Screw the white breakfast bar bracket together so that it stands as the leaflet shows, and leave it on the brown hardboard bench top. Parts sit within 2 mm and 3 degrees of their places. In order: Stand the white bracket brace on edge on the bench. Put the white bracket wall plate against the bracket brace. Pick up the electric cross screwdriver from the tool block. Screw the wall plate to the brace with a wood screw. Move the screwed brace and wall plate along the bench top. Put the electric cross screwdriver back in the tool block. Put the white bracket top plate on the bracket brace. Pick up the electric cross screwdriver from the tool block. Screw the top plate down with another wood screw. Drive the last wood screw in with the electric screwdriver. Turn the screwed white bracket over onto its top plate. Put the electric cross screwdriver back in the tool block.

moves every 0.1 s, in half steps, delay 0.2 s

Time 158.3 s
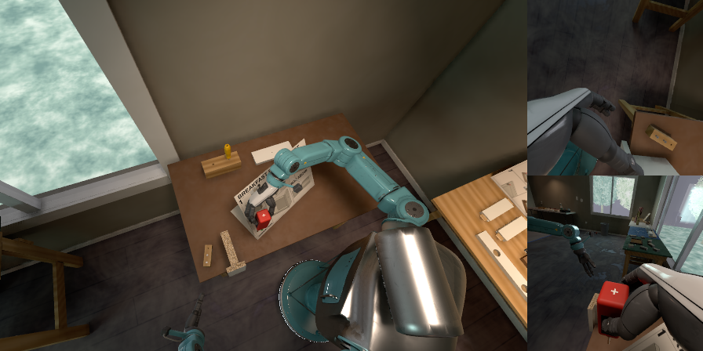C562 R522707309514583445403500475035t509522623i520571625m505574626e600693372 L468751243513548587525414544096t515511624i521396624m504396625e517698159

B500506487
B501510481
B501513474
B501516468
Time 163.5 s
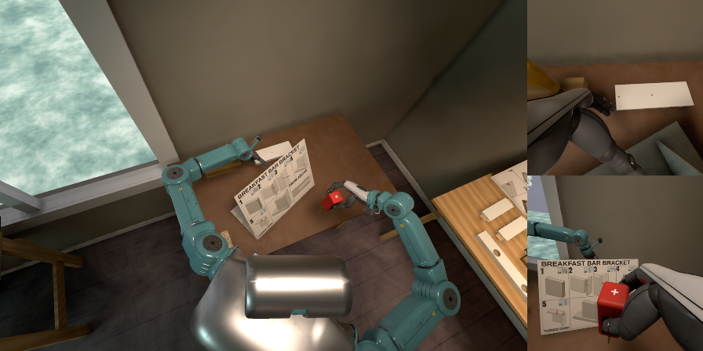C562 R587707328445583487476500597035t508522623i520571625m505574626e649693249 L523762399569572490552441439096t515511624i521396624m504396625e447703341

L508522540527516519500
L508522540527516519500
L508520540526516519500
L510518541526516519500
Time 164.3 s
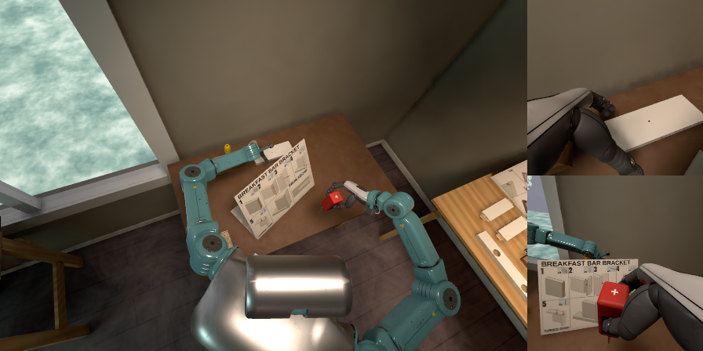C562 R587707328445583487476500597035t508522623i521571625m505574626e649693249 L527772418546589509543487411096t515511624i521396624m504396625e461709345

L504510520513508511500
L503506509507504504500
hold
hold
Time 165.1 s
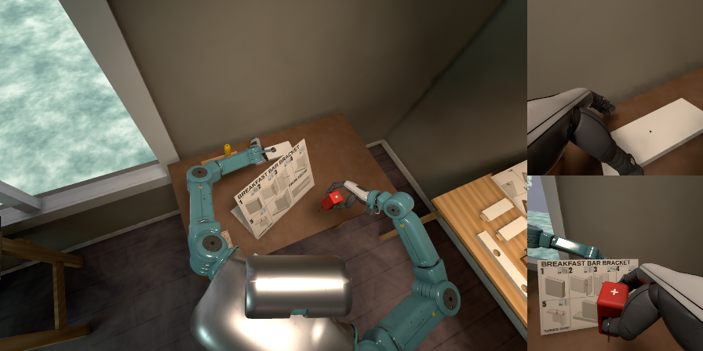C562 R587707328445583487476500597035t509522623i522571626m506574626e649693249 L528775423540590516538500407096t515509624i521397625m504397625e465711345

L511544506t500495501i500503501m500502500
L510538503t501481502i500511501m500507500
L506528502t500497501i500501500m500501500
L504514501t500488501i500507501m500505501
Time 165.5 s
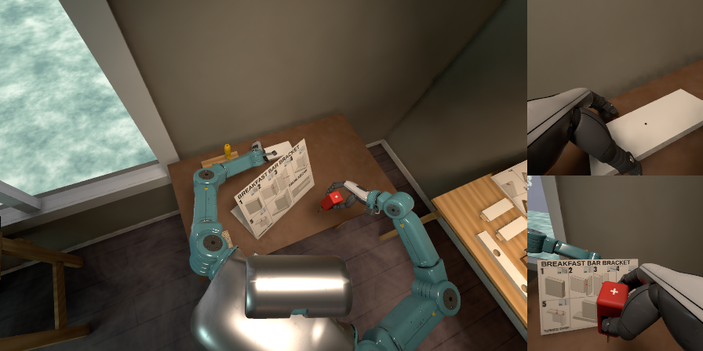C562 R587707328445583487476500597035t510522623i522571626m506574626e649693249 L530784424540590516538500407081t515500626i521406627m504402625e471716345

Lt500511497i500492498m500497500
hold
Lt500513497i500492498
Lt500505499i500498499m499497499
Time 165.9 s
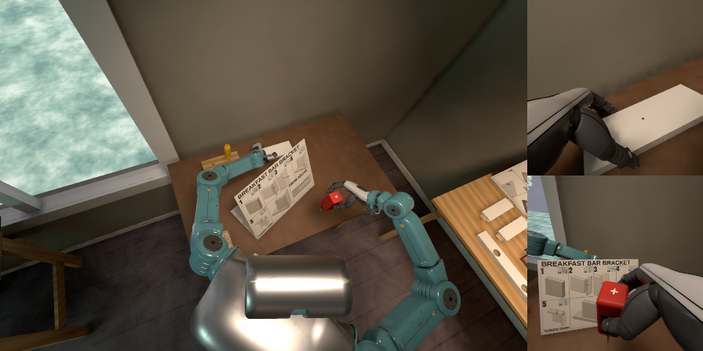C562 R587707328445583487476500597035t510522623i522571626m506574626e649693249 L530786424540590516538500407081t515499626i521404626m505403626e472717345

Lt500494500i500506500m499504500
hold
Li500506500m500505500
Lt500494500i500506500m500505500
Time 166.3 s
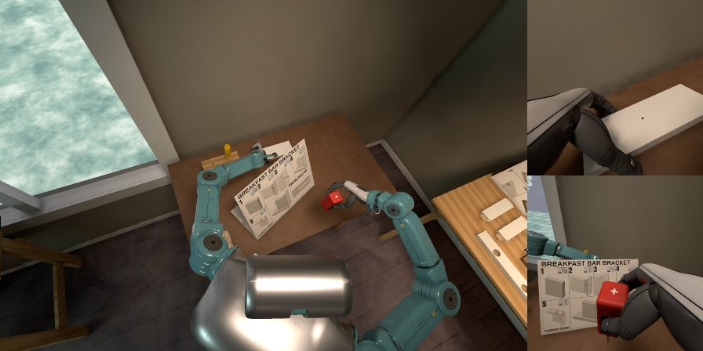C562 R587707328445583487476500597035t510522623i522571626m506574626e649693249 L530786424540590516538500407083t515502624i521405625m504403625e472717345

Lt500494500i500506500m500505500
Lt500494500i500500501m500505500
Lt500499500i500499500m500505500
Lm500501500
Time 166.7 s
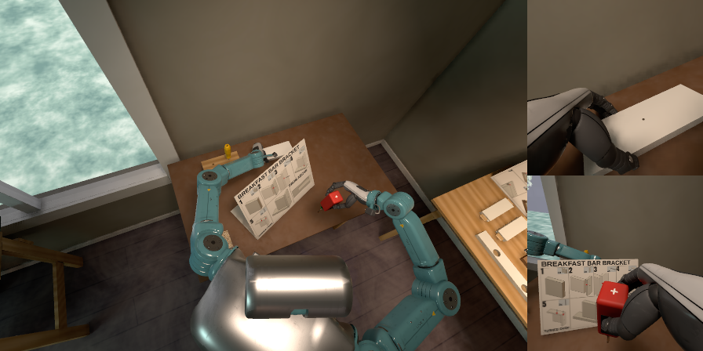C562 R587707328445583487476500597035t510522623i522571626m506574626e649693249 L530786424540590516538500407074t515497624i521409625m504407625e472717345

Lt501482500i500513500m500506500
Rt511544480 Lt502464496i500524499m500511499
Lt503451489i499532496m500517498
hold
Li499533496m500518498
hold
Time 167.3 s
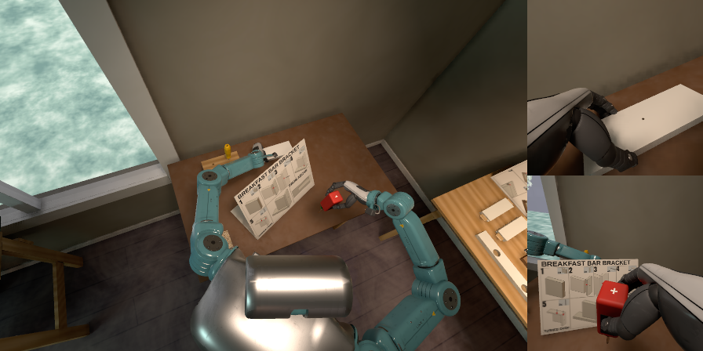C562 R587707328445583487476500597035t512522624i522571626m506574626e649693249 L530786424540590516538500407070t515494624i521410625m504409625e472717345

Lt504453488
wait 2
R500478500 L500480500
R500454500 L500456500
R500428500 L497436501
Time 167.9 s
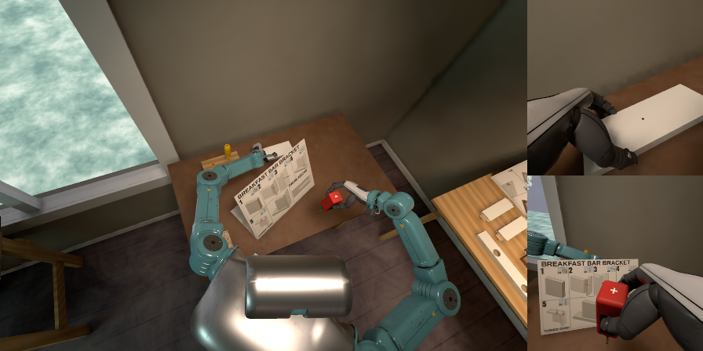C562 R587707328445583486476500597035t512522624i522571626m506574626e649692249 L530786424540590516538500407069t515494625i521410625m504409625e472716345

R501414498 L497428497501500498500
R500404500 L490420491502502492500
R498402499t508544480m500484495 L483414482504506487500
R498404499 L474408475507508479500
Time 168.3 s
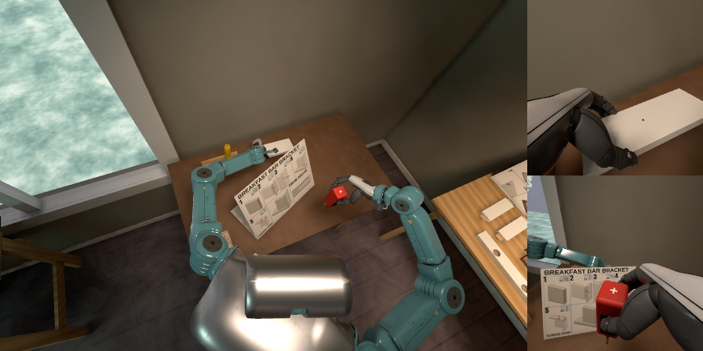C562 R587692328445583487476500597035t512522624i522571626m506574626e647683253 L530773423541590517538500407069t515494625i521410625m504409625e464710346

R498410499 L470404469508508475500
R500428500 L469404467508508473500
R501450498 L469402467508510473500
R501474498 L469402465507510473500
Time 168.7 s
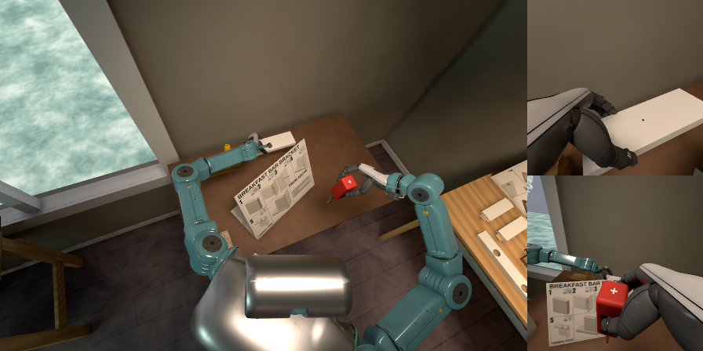C562 R587673328445583487476500597035t511522623i523571626m507574626e643673256 L525753418554582518533500406069t515494625i521410625m504409625e447702341

L469404467507510473500
L470406468507510473500
L472410470508510475500
L476428476507508479500
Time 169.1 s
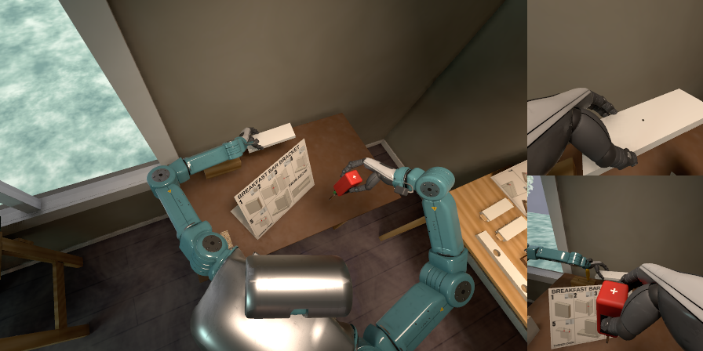C562 R587668328445583486476500597035t511522623i523571626m507574626e642671257 L520736412568571518527499404069t515494625i521410625m504409625e436696335

L482448484505504485500
L492474491
L499490497501502496500
L500498500
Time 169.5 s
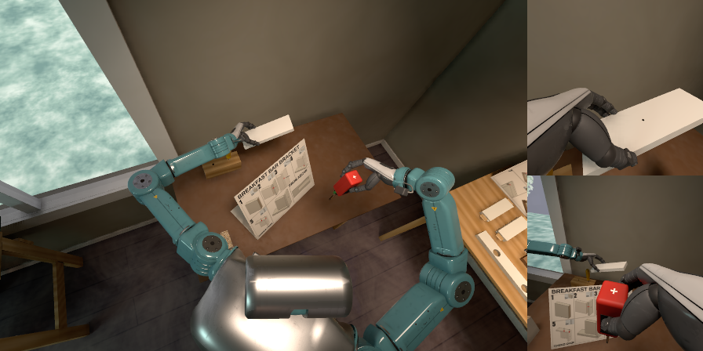C562 R587668328445583487476500597035t511522623i523571626m507574626e643671257 L515720407578560518522499403069t515494625i521410625m504409625e427689328

hold
hold
B498496500
B491487500
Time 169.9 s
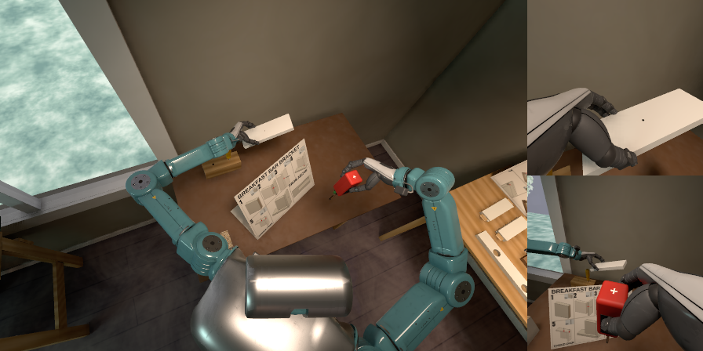C562 R587668328445583487476500597035t511522623i523571626m507574627e643671257 L515719407579559517521500402069t515494625i521410625m504409625e426689327

B485478500
B484476500
B489483500
B496494501
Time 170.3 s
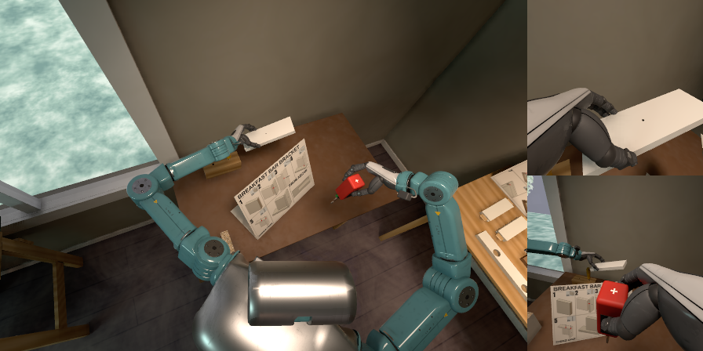C562 R589668323445583486476500597035t511522623i523571626m507574627e645671251 L517719402579559517521499402069t515494625i521410625m504409625e429689322

B500502506
L497502503499500497500 B500504513
B498504519
R501496496 B497504525
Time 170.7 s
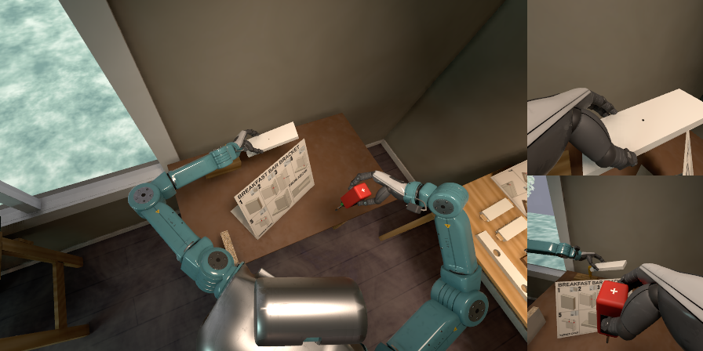C562 R590668319445582486475500597035t511522623i523571626m507574627e646671249 L517719397579559518523499403069t515494625i521410625m504409625e428689315

B496504532
B495505538
B495506544
B494507549
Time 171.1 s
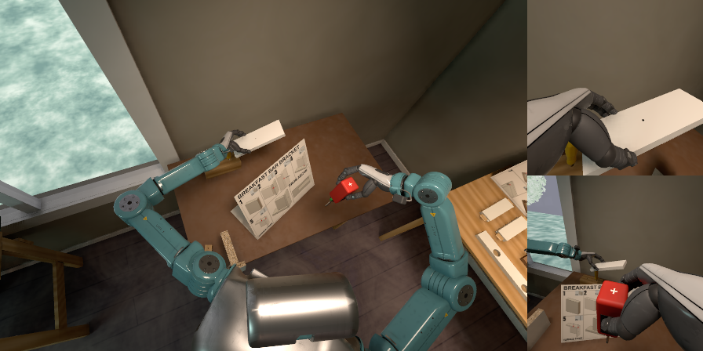C562 R579668324447583481467500594035t511522623i523571626m507574627e640671259 L499719395577559525531499405069t515494625i521410625m504409625e417689305

B493507554
B493508559
B493509564
B492509568
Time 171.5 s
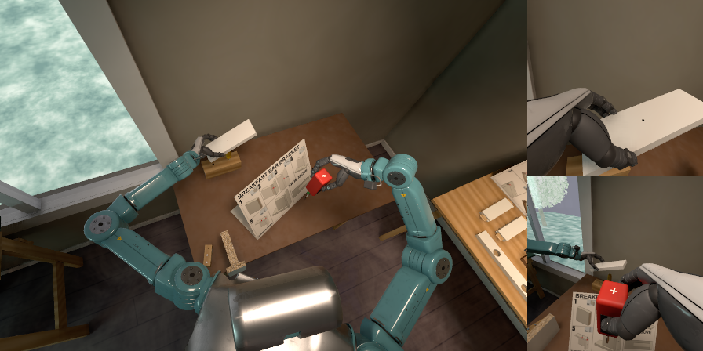C562 R558668330450583473452500588035t511522623i523571626m507574627e627671277 L468719387572559536546499411069t515494625i521410625m504409625e400689285

B491510571
B491510574
B491510577
B491511579
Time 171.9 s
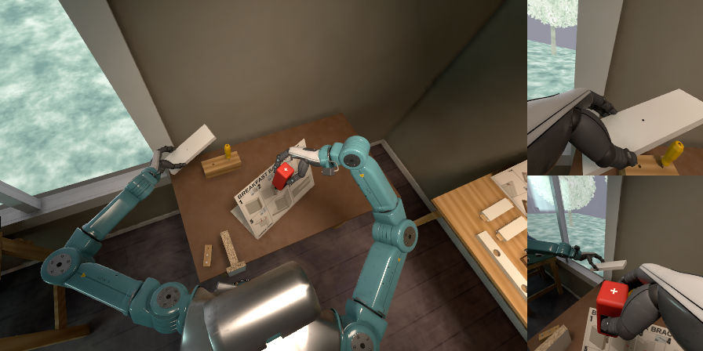C562 R528668332457583463435500576035t511522623i523571626m507574627e607671296 L428719369563559551564499423069t515494625i521410625m504409625e383689254

B491511581
B490511582
B490511583
B490511583
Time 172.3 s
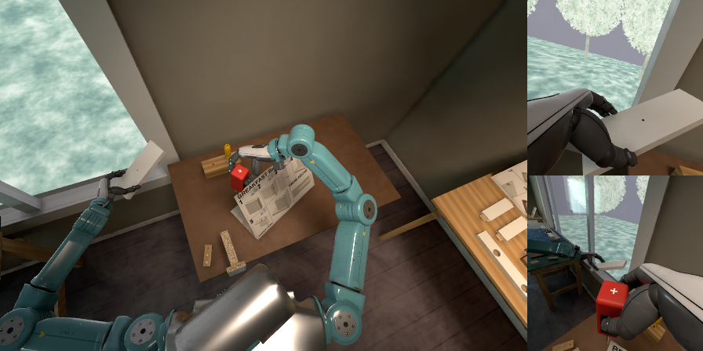C562 R493668328468583454418500557035t511522623i523571626m507574627e579671312 L387719339548559565581499441069t515494625i521410625m504409625e372689216

B490511582
B490511581
B490511580
B491511579
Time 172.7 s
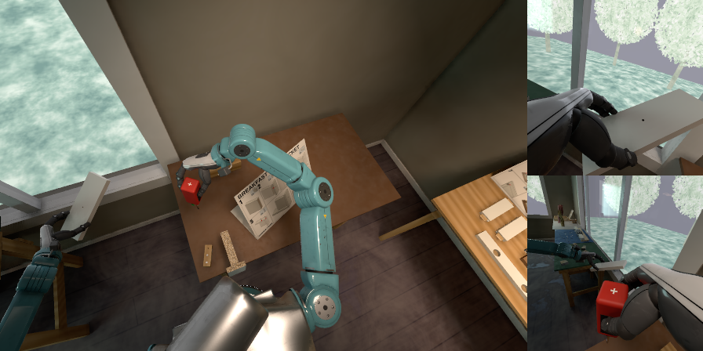C562 R464668316479583448407500537035t511522623i523571626m507574627e555671319 L358719304533559574592499460069t515494625i521410625m504409625e371689185

B491511576
B491510573
B492509569
B493509565
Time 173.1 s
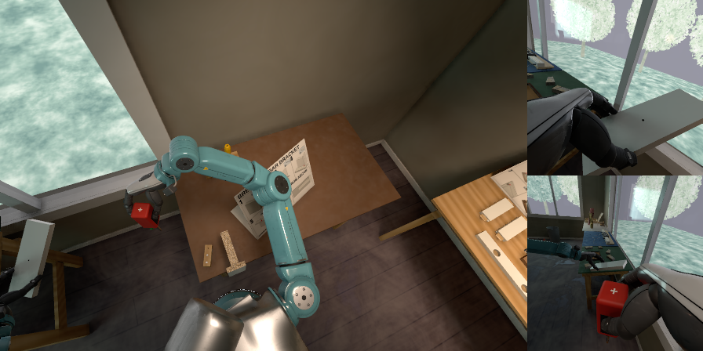C562 R433668294494583444401500511035t511522623i523571626m507574627e516671321 L335719253512559580599499486069t515494625i521410625m504409625e380689139

B493509561
B493508557
B494507551
B495506546
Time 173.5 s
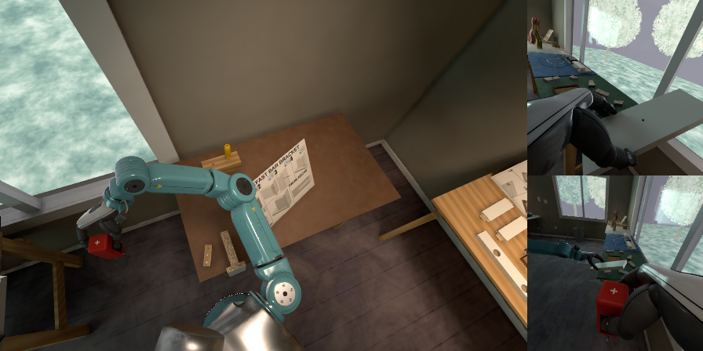C562 R417668276504583444400500493035t511522623i523571626m507574627e497671317 L327719218497559581600499504069t515494625i521410625m504409625e390689117

B495505540
B496505535
Rt510544480i497470489m499485496 B497504529
B498503522
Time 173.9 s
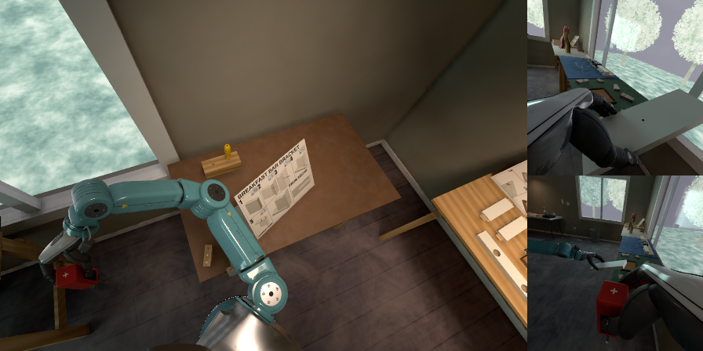C562 R405668257513583445403500478035t511522623i523571626m507574627e477671310 L326719186485559580598499520069t515494625i521410625m504409625e405689094

B498502515
Ri501471490 B499502509
hold
hold
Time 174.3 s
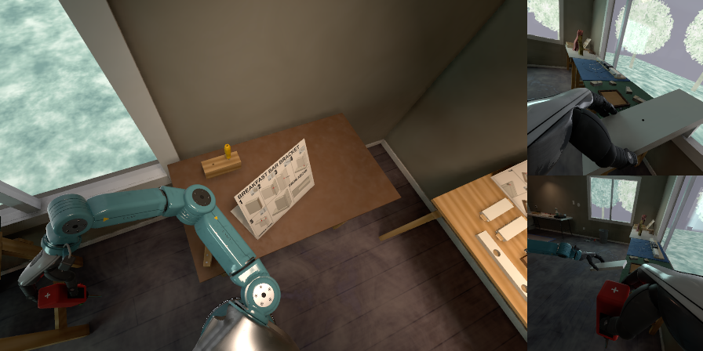C562 R402668249516583446404500472035t514522624i517572626m505573627e471671307 L327719173480559578597499526069t515494625i521410625m504409625e410689088

hold
hold
Rt505544480m501485495
hold
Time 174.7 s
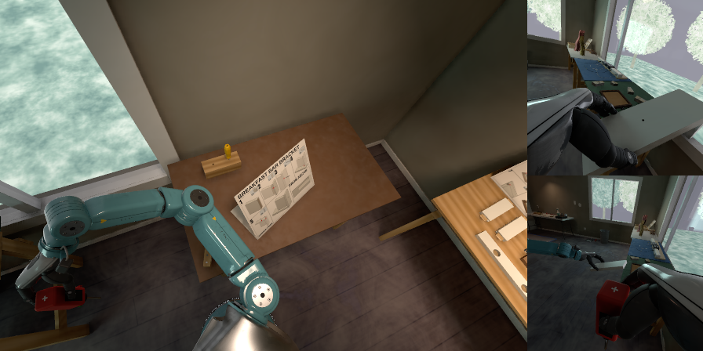C562 R402668249516583446404500472035t514522624i517572626m505573627e470671307 L327719173479559578597499526069t515494625i521410625m504409625e410689088

hold
R508504515500508500500 L519500514506504495500
R515510532500518500500t505544480 L538502531511510491500
R524516550500528500500 L558502550517514485500
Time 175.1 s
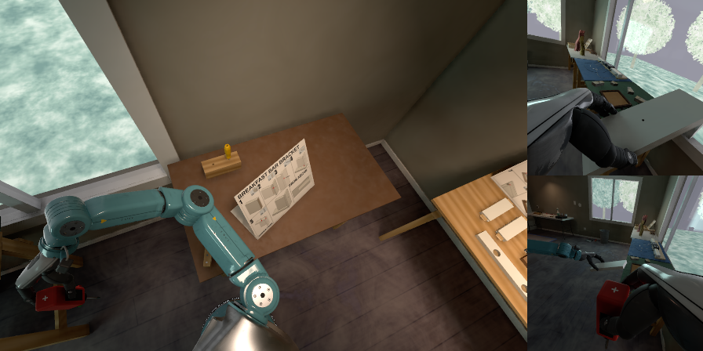C562 R401668249516583446404500472035t513522624i518572626m506573627e470671307 L326719173479559578597499526069t515494625i521410625m504409625e410689088

R527518559500532500500 L571504560521518481500
R530522564500536500500 L577506567522520478500
R529522566500538500500t506543480 L581506568524520478500
R531522567500538500500 L581504570524520478500
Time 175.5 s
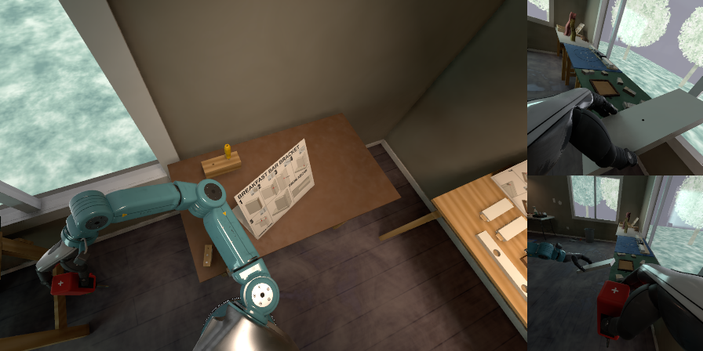C562 R406672259504583444400500493035t511523623i518572626m506573627e484674317 L340720184495550587598485514069t515494625i521410625m504409625e410689088

R532522565498536499500 L581506570524522478500
R530524564500536500500 L581506570524522478500
R529522566500538500500 L581508570524520478500
R530522564501538498500 L581506570524520478500
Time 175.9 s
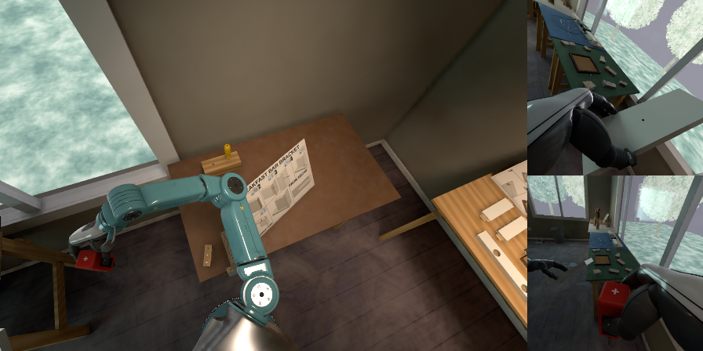C562 R411677271490582444401500517035t508523623i518572626m506574627e496677322 L356720197513536592595470498069t515494625i521410625m504409625e409691089

R530522564501538498500 L581506570524520478500
R530522564500538500500 L580506572524520476500
R530522564500538500500 L580506572524522478500e473538538
R530524564500536500500 L582504572524522478500e473544544
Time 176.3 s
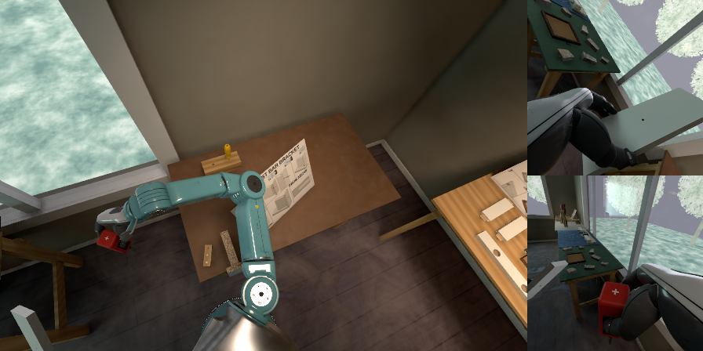C562 R417682285475582449410500543035t507523623i518572626m506574627e510679325 L374721211531517594587456479069t515493625i521410625m504409625e405696093

R530522564500536500500 L582504572524520478500e478556550
R530522564500538500500 L582506572524520478500
R529522562501538498500 L582502572524520478500
R529524562501538498500 L582502572524520478500
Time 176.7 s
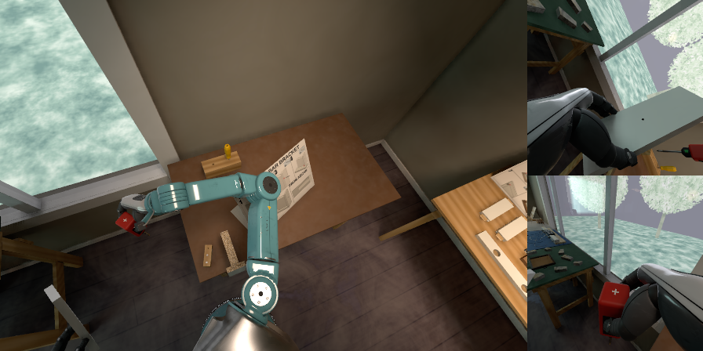C562 R424687301460582458427500569035t507523623i518572626m506574627e525681326 L394722228548492588572447456069t515493625i521410625m504409625e399710106

R529522562500538500500 L582502572524520478500
R531522562500538500500 L582502572524520478500
R529522562500538500500 L584500573522520478500
R529522562500538500500 L583502575522520478500
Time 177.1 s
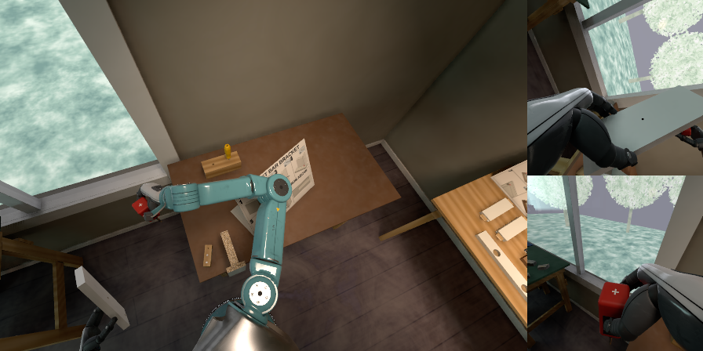C562 R430693314450582471449500586035t507523623i518572626m506574627e533683325 L412721243557469576555446437069t515493625i521410625m504409625e399725121

R529520562500538500500 L583502575524520478500
R528522563500538500500t511543481m499483494 L583500575524520478500
R526520563500538500500 L583500575521520479500
R527522561500538500500 L582500572521518479500e522522608
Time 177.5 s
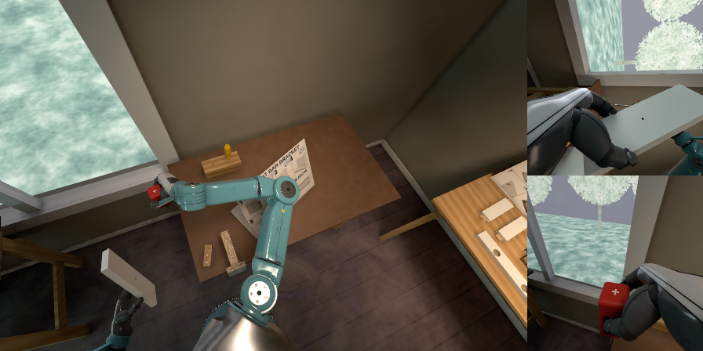C562 R436698328444581485475501597035t507523623i518572626m506574627e537684324 L430721258560447560536450421069t515493625i521410625m504409625e399733142

R527520561500538500500 L577500567521518479500e530520604
R527520561500538500500 L563500554516514484500
R527520561501538498500 L544498539512510489500
R525520560501538498500 L523498520
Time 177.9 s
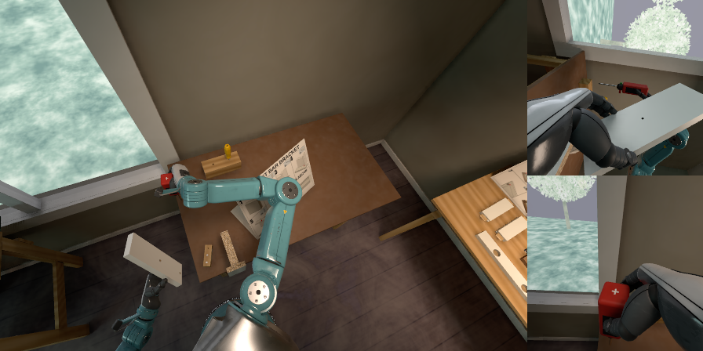C562 R441702342442581501503501600035t507523623i518572626m505574627e539685323 L447720272558430542517460410069t515493625i521410625m504409625e405736163

R525520560500538500500e489498503
R525520560500538500500
R524518562500538500500 L500498500
R524522562500538500500
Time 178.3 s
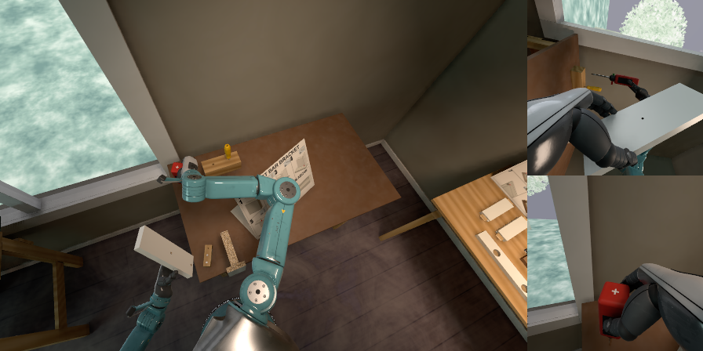C562 R447707356445582516530501595035t507523623i518572626m505574626e537685324 L451720275556427538513462408069t515493625i521410625m504409625e406737167

R524522562500538500500
R525520560500538500500
R525518560500538500500
R524520562500538500500
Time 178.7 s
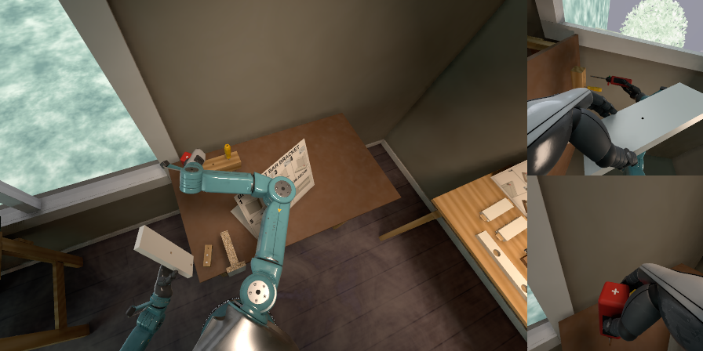C562 R452712370451582530555502583035t507523623i517572626m505574626e532687325 L451720275556427538513462408069t515493625i521410625m504409625e407737167

R524522562500538500500
R522520562501538498500
R522518562501538498500
R521518559502536501500
